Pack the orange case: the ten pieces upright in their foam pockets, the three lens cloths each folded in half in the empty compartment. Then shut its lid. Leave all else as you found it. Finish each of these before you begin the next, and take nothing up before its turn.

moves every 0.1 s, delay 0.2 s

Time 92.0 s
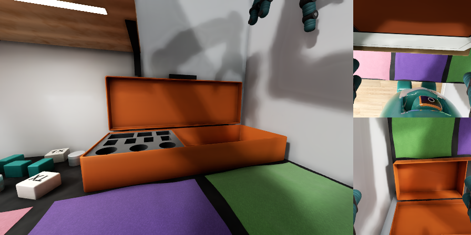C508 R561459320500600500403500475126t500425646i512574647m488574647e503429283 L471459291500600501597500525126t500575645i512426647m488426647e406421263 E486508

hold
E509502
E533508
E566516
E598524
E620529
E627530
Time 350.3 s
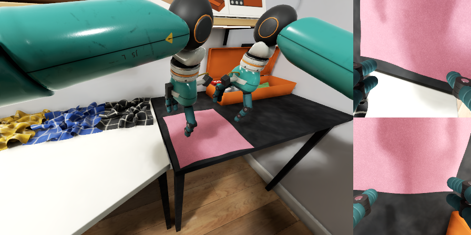C535 R549557341491598519460479589088t500447646i512552647m488552646e599525273 L505557322497597522542522412088t500553645i512448647m488448647e448507263 E485535

R504513490494506496500 L501513499493507500500
R503515491494506497500e500500501 L501514497492506499500
R502517491492503498500e503495504 L501516495491503499500
R503518493491501498500 L502517494491501499500
R502515495493500498500 L503515495493500500500
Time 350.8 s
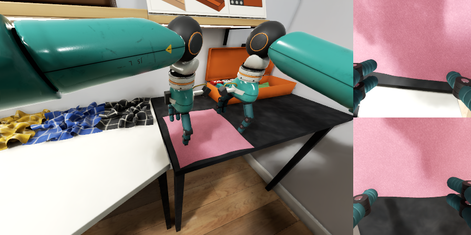C535 R552566335498600507469493595088t500447646i512552647m488552646e598525273 L505565320500600507531507405088t500553645i512448647m488448647e452507264 E485535

R501512495495500499500 L501512495495500500500
R501506498497500500500 L501506497
L500502499
hold
hold
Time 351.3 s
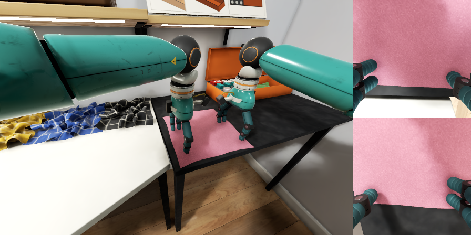C535 R553571333500600499469501595088t500447646i512552647m488552646e597525274 L506571318500600499530499405088t500553645i512448647m488448647e456507263 E485535

hold
R500501501 L499501501499499500500
L499502502
R500502502 L500503502499500500500
R500503503499500499500 L501504502499500500500
R500503502 L501504502499500499500
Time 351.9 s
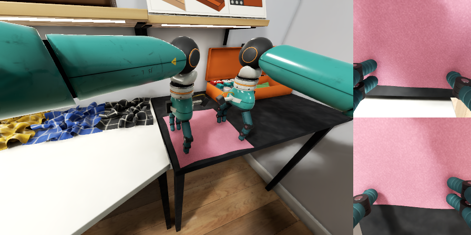C535 R553571333500600499469501595088t500447646i512552647m488552646e596525274 L506572318500600498531498405088t500553645i512448647m488448647e457507263 E485535

R500502502 L500502502499500499500
L499501501
hold
R500501500499500500500i500502500
Rm500502500
Rt500505500i500496500m500496500 Lt500493500i500503500m500504500
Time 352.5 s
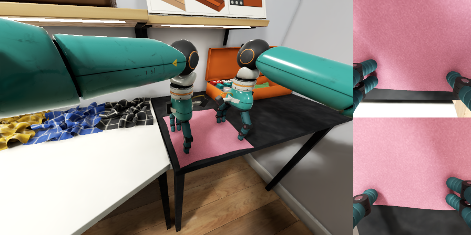C535 R553572334501600498469502595087t500447646i512551647m488551646e596525275 L506573319501600497531496405088t500553645i512448647m488448647e458506264 E485535

Rt500512500i500488500m500488500 Lt500486500i500511500m500512500
R500502500t500512500m500487500 L500501501i500511500
Ri500488500m500487500 L500501500i500512500m500512500
Rt500505500i500488500m500488500 Li500512500m500512500
Rt500503500i500488500m500488500 Lt500498500i500512500m500512500
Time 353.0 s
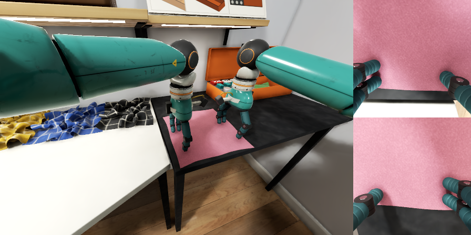C535 R553572335501600498469502595069t500457646i512543647m488544646e595525275 L506573319501600497531497405068t500541646i512455647m488455647e459506263 E485535

Rt500507500i500488500m500488500 Lt500491500i500512500m500512500
Rt500511500i500495500m500490500 Lt500498500i500501500m500501500
Rt500505500i500495500m500495500 Lt500492499i500505499m500505499
Rt500505500i500495500m500495500 Lt500495500i500506500m500505500
Rt500503499i500497499m500497499 Li500505500m500505500
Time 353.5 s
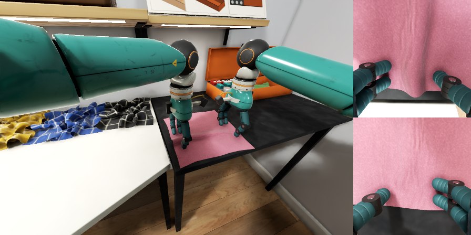C535 R552572335501600498469502595049t500467646i512532647m488533647e595525275 L506573319501600497531497405053t500535646i512466647m488465647e458506264 E485535

Rt500508498i500494499m500493499 Lt500497500i500505500m500505500
Rt500502500i500499500m500499500 Lm500505500
R501501499t500506499i500495500m500495500 Lt500496499i500504499m500504499
Rt500498501i500500501m500497501 Lt500489497i500508498m500508498
Rm500496500 Lt500499500i500501500m500502500
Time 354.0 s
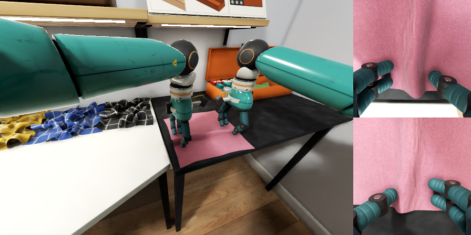C535 R552572334501600498469502595040t500473645i512528646m488532646e595525275 L506573319501600497531497405043t500529645i512470647m488468647e458506264 E485535

Rm500495500 Lt500503501m500502501
Ri500501500 Lt500506502i500498501m500500501
Rm500495500
Rm500495500
hold
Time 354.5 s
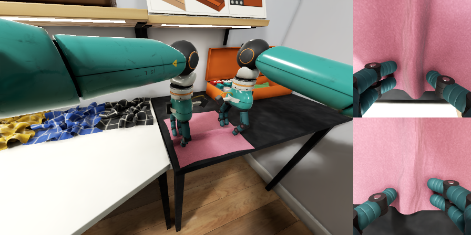C535 R553572335501600498469502595040t500471646i512528647m488530647e595525275 L506573319501600497531496405038t500528646i512473646m488473646e459506264 E485535

Rm500494500
Rm500494499
hold
L500501500m500499501
hold
Rm500501500
Rm500503501
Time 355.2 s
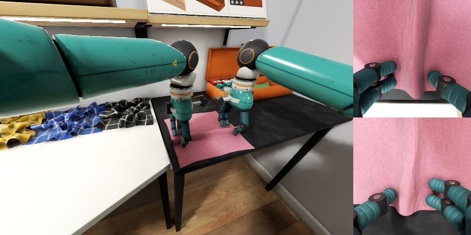C535 R553572334501600498469502595039t500471646i512529647m488525647e595525275 L506573319501600497531497405038t500528646i512473647m488473647e458506264 E485535

Lm500499500
R500502500i500499500m500503500
hold
Ri500498500m500503500
Lm500498500
Rm500503501
hold
Rt500504500i500495500m500497501 Lt500495500i500504500m500503500
R500502501t500512500i500488500m500489500 L500501502t500488500i500512500m500511500
R500502502t500512500i500488500m500488500 L499501503t500488500m500511500
R500502502t500503499i500498499m500496499 L499501503t500494500i500511500m500511500
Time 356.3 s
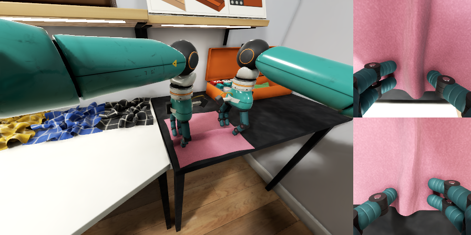C535 R552572335501600498469502595032t500475646i512524647m488525647e595525275 L506573319501600497531497405032t500524646i512474647m488475646e459506264 E485535

R499502502t500509497i500493498m500490498 L500501502t500496500i500501500m500505500
R499502502t500514494i500489496m500486496 L500501502t500496499i500504499
R499501503t500516494i500487496m500485496 L499501503t500489496i500508497m500505498
R499500503 L499500503t500485494i500513496m500510496
R499499504t500506498i500494499m500493498 L500499503t500487494
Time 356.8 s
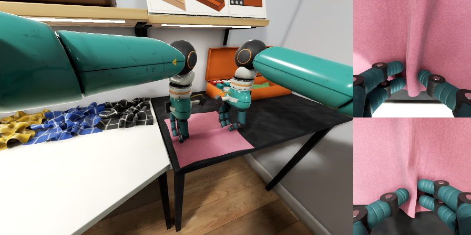C535 R552572336501600497469503595000t500493641i512510644m488510644e594524276 L505573321501600497531496405012t500513645i512483646m488485646e460505264 E485535

R499500504t500502500i500497500m500497500 L500499503t500494498i500506499m500505499
R499500503t500499502i500499501m500500501 L499500503t500500501i500501500m500501500
Rt500498502i500501501m500501501 Lt500502502i500499501m500499501
Rt500497502m500502501 Lt500503502m500498501
R500501500t500497502i500502501 Lt500503502i500498501
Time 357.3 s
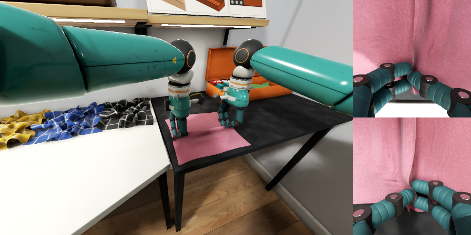C535 R551572338501600497469503595000t500494642i512508644m488508644e593523277 L505573322501600496531496405000t500505642i512491644m488491644e461504264 E485535

Rt500497502m500502501 Lt500503502i500498501m500498501
Ri500502501m500502501 Li500498501m500498501
Rt500498501i500502501 Lt500509502i500496502m500496502
Lt500508501m500496501
Rt500494501i500504501m500504501
Ri500504501m500504501 Li500499500
hold
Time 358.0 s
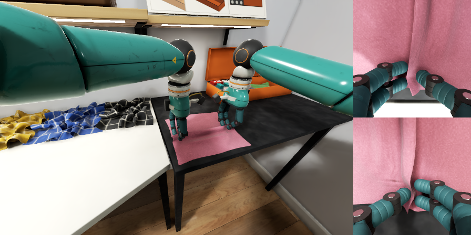C535 R551572338501600497469503595005t500489645i512511646m488511646e593523277 L505573322501600497531496405012t500515645i512486647m488486646e461504265 E485535

Rm500503501
hold
Rt500505500i500496500m500496500 Lt500496500i500505500m500504500
R500501501 L500500501
R500501502i500495500m500496500 L500500502t500496500i500505500m500504500
Rt500505500i500495500m500495500 L500500502t500496500i500505500m500505500
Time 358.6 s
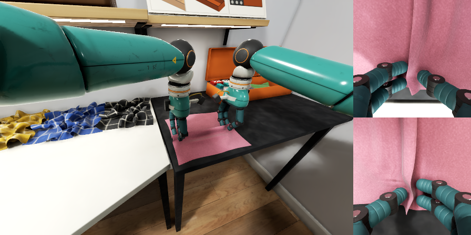C535 R551572338501600498469503595007t500488645i512512646m488511646e593523278 L505573323501600496531496405008t500513645i512489647m488488646e461503265 E485535

R500501501t500505500i500495500 L499500502t500496500i500505500m500505500
R499501502i500495500m500495500 L499500502t500496500i500505500m500505500
Rt500505500i500495500m500495500 Lt500496500i500506500m500505500
Rt500505500i500495500m500495500 Lt500495500i500506500m500505500
R500501500t500501500i500494500m500494500 Lt500495500m500505500
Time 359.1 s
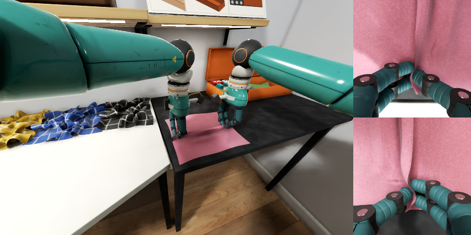C535 R551572339501600498469503595000t500492646i512506647m488507647e592523278 L504573324501600496531496405000t500508646i512495647m488494647e462503265 E485535

Rt500504499i500497499m500497499 Lt500494500m500505500
Rt500511495i500492496m500491496 Lt500493497i500508497m500506498
Rt500518492i500488494m500487494 Lt500486493i500513494m500511495
Rt500520489i500485492m500485492 Lt500480489i500517491m500516492
Rm500486493
Rt500519490 Li500517492
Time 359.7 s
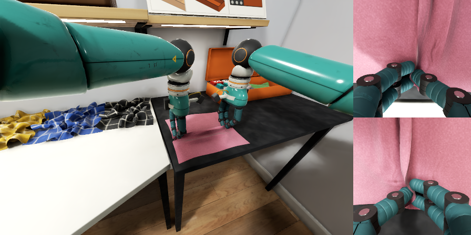C535 R551572339501600497469503595000t500493647i512505648m488505647e592523278 L504573324501600497531496405000t500507647i512496648m488496648e462503265 E485535

hold
R500500500 L500500500
R500497500502500501500 L500497500502500500500
R500494500503500501500 L500493500503500500500
R500489500504500501500 L500488500505500501500
R500486500505500502500 L501485499506500501500
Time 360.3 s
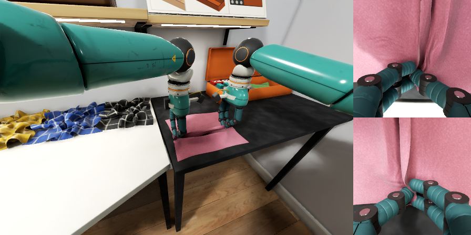C535 R551571339500600500469500595000t500494646i512504647m488505647e593523278 L504571324501600499531499405000t500507646i512497648m488496648e459503265 E485535

R500486499506500502500 L501485499506500500500
R500487499506500502500 L500486499506499500500e488506498
R500487500506498503500 L500487498506497501500
R499488500505495503500 L500488498506495501500
R498487500505494503500 L501487498506494501500
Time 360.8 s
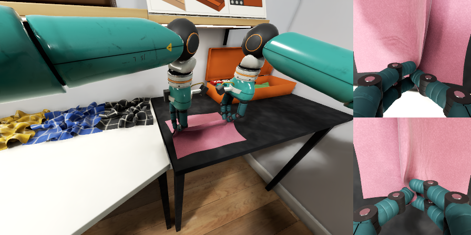C535 R551563339496599511468488594000t500494646i512504647m488505647e598523275 L504563324500599511533511406000t500507646i512497648m488496648e452506264 E485535

R498487500505495503500 L500488497507494501500
R498488501506495503500 L500488495507494501500
R497488502506495503500 L500488494506494501500
R496488502505495503500 L500487495506494501500
R496488502505495503500 L500488495506494501500e492496501
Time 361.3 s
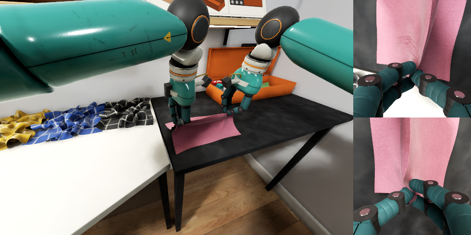C535 R549556340489597521459477588000t500494646i512504647m488505647e602523273 L504555322496597524544523413000t500507646i512497648m488497647e448507264 E485535

R495489502506494503500 L500489494506495501500e492494503
R495489503506495503500 L499489493506495502500e493494502
R494489504505495503500 L499489492506494501500e494495502
R494488504505495503500 L500489492506494501500e495494502
R493489504506494503500 L499491491506494501500e496494502
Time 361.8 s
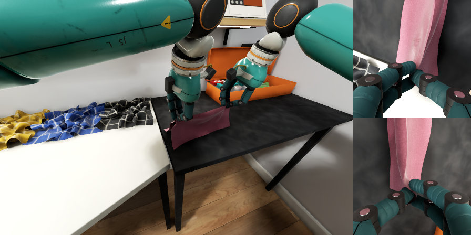C535 R546549341481594529452465581000t500494646i512504647m488505647e604522272 L504548319491593535552534422000t500507646i512497648m488497647e444504265 E485535

R494490504506495503500 L499490492506494501500e496493502
R495492503504496502500 L499493493505495501500e497493503
R496495502503497501500 L499496495503497501500e498494503
L499498498
hold
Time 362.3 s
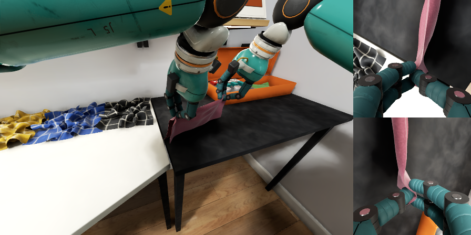C535 R543544343475590535447456573000t500494646i512504647m488505647e605522272 L503544315486589543558543431000t500507646i512497648m488497647e442501266 E485535

L500500500500500500500
hold
hold
hold
hold
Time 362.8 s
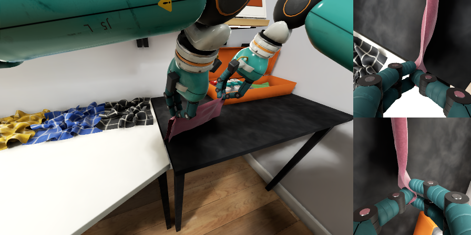C535 R543544343474590536447456573000t500494646i512504647m488505647e605522272 L503544315485589543558543431000t500507646i512497648m488497647e442500266 E485535

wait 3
L501500499e503511495
Le507522490
L501500500e509525488
Le510523489
L501500500501500500500
hold
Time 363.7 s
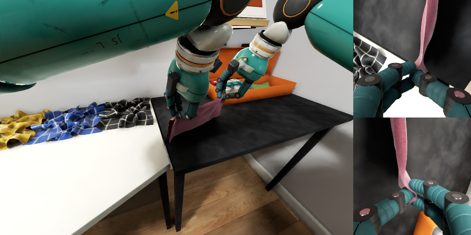C535 R543544343474590536447456573000t500494646i512504647m488505647e605522272 L503544315485589543559543431000t500507646i512497648m488497647e446510262 E485535

hold
hold
hold
hold
hold
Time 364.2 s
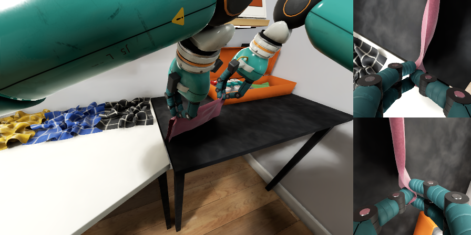C535 R543544343474590536447456573000t500494646i512504647m488505647e605522272 L503544315485589544559543432000t500507646i512497648m488497647e446511261 E485535

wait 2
Re492508498
Re484515495
Re481517495
Re484513496
hold
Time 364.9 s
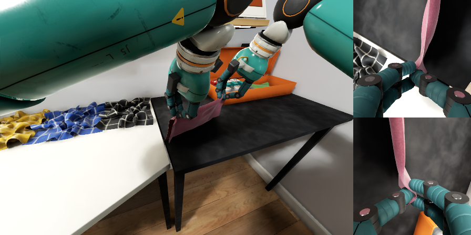C535 R543544343474590536447456573000t500494646i512504647m488505647e600527270 L503544315485589544559543432000t500507646i512497648m488497647e446511261 E485535

hold
hold
hold
hold
hold
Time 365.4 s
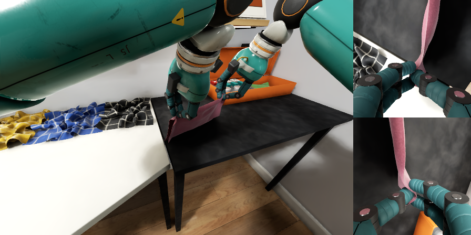C535 R543544343474590536447456573000t500494646i512504647m488505647e598528270 L503544315485589544559543432000t500507646i512497648m488497647e446511261 E485535

hold
B500499500
B502497499
B504494497
B506490495
B508486493
B510483492
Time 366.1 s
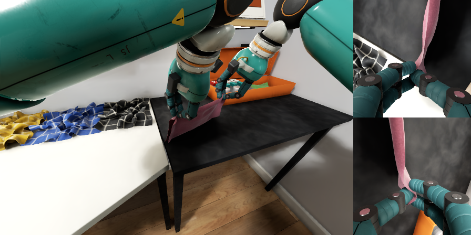C535 R543544343475590536447456573000t500494646i512504647m488505647e599528270 L503544315486589544559543432000t500507646i512497648m488497647e447511262 E485535

B511480490
B513477489
B515474488
B516471486
B517469485
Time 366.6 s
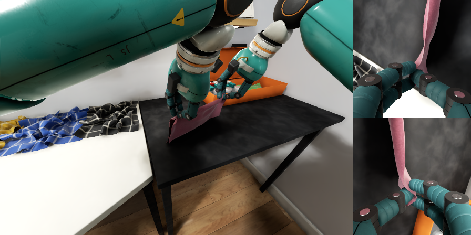C535 R543544343474590536447456573000t500494646i512504647m488505647e599528271 L503544315485589544559543432000t500507647i512497648m488497647e448511263 E485535

B519467484
B520466484
B520464483
B521463482
B522462481
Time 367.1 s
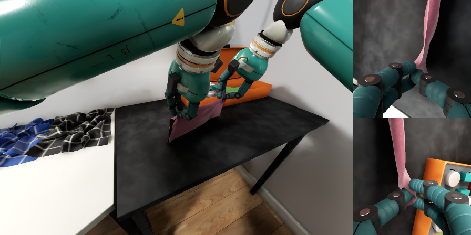C535 R543544343474590536447456573000t500494646i512504647m488504647e600528271 L503544315485589544559543432000t500507647i512497648m488497647e448511263 E485535

B522461481
B521461482
B521462482
B521463482
B521463482
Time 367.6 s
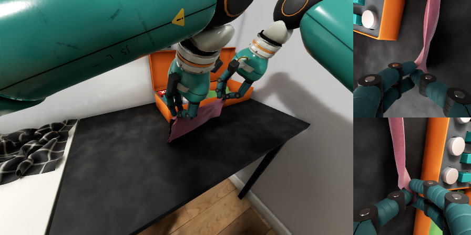C535 R543544343474590536447456573000t500494646i512504647m488504647e600528271 L503544315485589544559543432000t500507647i512497648m488497647e448511263 E485535

B521464483
B519466484
B518468485
B517470485
B516472486
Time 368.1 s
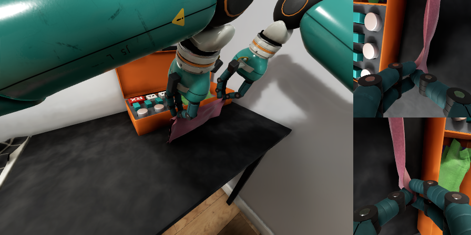C535 R543544343474590536447456573000t500494646i512504647m488504647e599528270 L503544315485589543559543432000t500507647i512497648m488497647e448511263 E485535

B515474488
B513477489
B511481491
B509484492
B507487494
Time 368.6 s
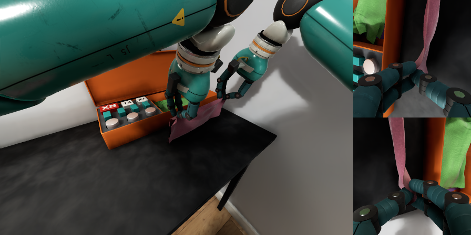C535 R543544343474590536447456573000t500494646i512504647m488504647e598528270 L503544315485589544559543432000t500507646i512497648m488497647e447511262 E485535

B506491495
B504494497
hold
hold
hold
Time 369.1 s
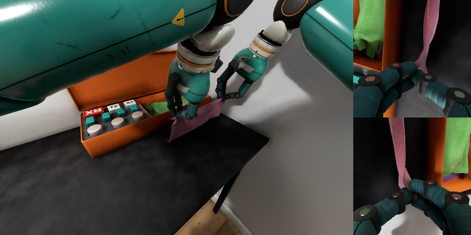C535 R543544343474590536447456573000t500494646i512504647m488504647e598528270 L503544315485589544559543432000t500507646i512497648m488497647e446511261 E485535

hold
hold
hold
hold
R499500503 L499500503
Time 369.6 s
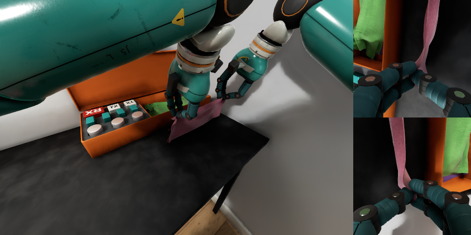C535 R543544343474590536447456573000t500494646i512504647m488504647e598528270 L503544315485589544559543432000t500507646i512497648m488497647e446511261 E485535

R498500508 L497500508501500500500e496492504
R496501513501500501500 L495501513e494485507
R494501516502500501500 L494501516501500501500e494483508
R494501516502500501500 L494502517502500501500e494483509
R495502516 L494502517e494483508
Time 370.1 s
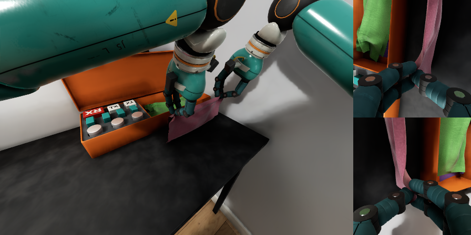C535 R541544348474589537448455572000t500494646i512504647m488504647e595527272 L502544320485588545558545432000t500507647i512497648m488497647e444506264 E485535

R494501516501500501500 L493501517502500500500e494483507
R493501516502500501500 L493501516502500500500e495483506
R493503516502501501500 L491503515e496485505
R493503515 L492502516502500500500e497490503
R492502515501500502500 L492502515502500501500e498496501
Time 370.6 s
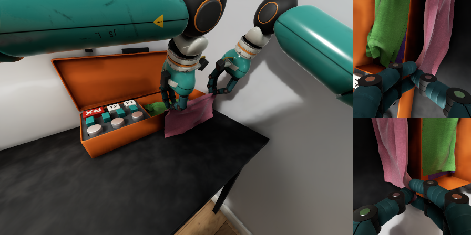C535 R538545357472588539449452571000t500494646i512504647m488504647e591525276 L498545329484587547558547434000t500507647i512497648m488497647e441496268 E485535

R491503514501500502500 L490503514501500501500
R490502514502500501500 L490503514501500501500
R490503514 L490503514
R490504514501500501500 L490504514501500501500
R490504514 L490503514
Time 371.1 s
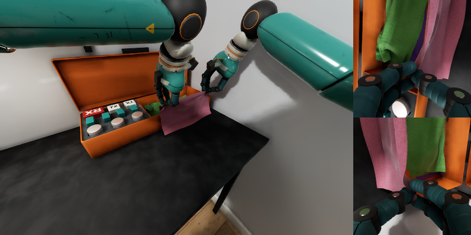C535 R533547365470586541450450570000t500494646i512504647m488504647e585523280 L493547337483585549557549435000t500507647i512497648m488497647e441495268 E485535

R490505513 L491504514501500501500
R490505513502500500500 L490504514
R490506514502500501500 L490505514501500501500
R490506514 L490505514502500501500
R490506513501500501500 L491506513
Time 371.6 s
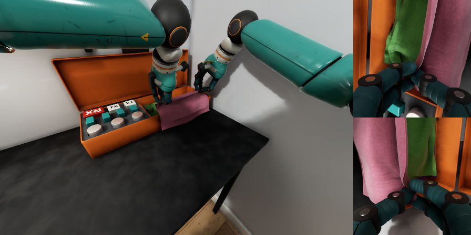C535 R527550373469585543450448569000t500494646i512504647m488504647e579521284 L487550345481584550556551435000t500507647i512497648m488497647e441494268 E485535

R491506513 L491506513501499501500
R491506513502501501500 L491506513502499501500
R490507513 L491506513502500501500
R490509513502500501500 L491508513501500501500
R491508513 L491508513502500501500
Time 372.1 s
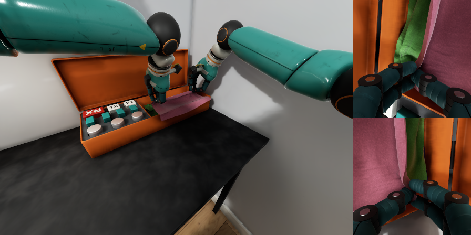C535 R522553380468584544452445568000t500494646i512504647m488504647e572518288 L482553352479583552556554437000t500507647i512497648m488497647e443494269 E485535

R492509512502500501500 L491509512502500501500
R492509511502500501500 L492509511502500501500
R492511510501500501500 L492510511
R492511510502500501500 L492511511502500501500
R493512510502500501500 L493512510502500502500
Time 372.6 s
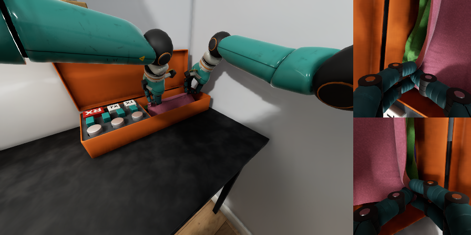C535 R517558387467582547452443567000t500494646i512504647m488504647e565514290 L477558359477581554555557439000t500507647i512497648m488497647e447495269 E485535

R494513509502500501500 L494512509
R495511507 L495510507502499501500
R497508505501500501500 L497507505
R498504502 L498504503
R499502500 L499501501
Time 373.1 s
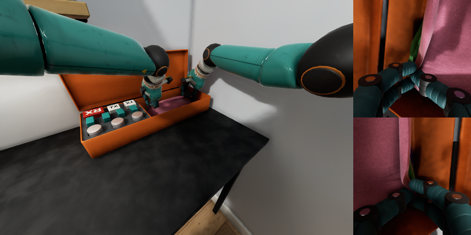C535 R514564392465580549453440565000t500494646i512504647m488504647e559510292 L474564363475579556554560441000t500507647i512497648m488497647e454497268 E485535

hold
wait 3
R500501500t500516491i500488494m500489494 L500501500t500483491i500513493m500512494
R500502500t500506496i500497497m500497497 L500502500t500494495i500503496m500503496
Rt500494498i500507499m500507499 Lt500505499i500491499m500492499
R500501501t500490500i500511500m500511500 Lt500509499i500488499m500488499
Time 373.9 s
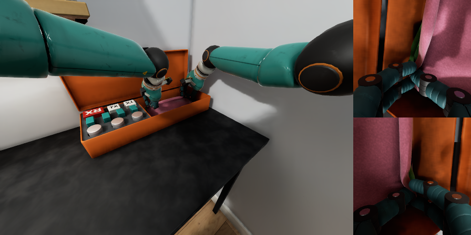C535 R514565392465580549453440565000t500494646i512504647m488504647e559510292 L474565363475579556554560441000t500507647i512497648m488497647e454498268 E485535

Rt500489501i500512501m500512501 Lt500511500i500487500m500488500
R500500500t500493501i500507501m500507501 Lt500507500i500492500m500493500
Rt500498500 Lt500502500i500497500
hold
hold
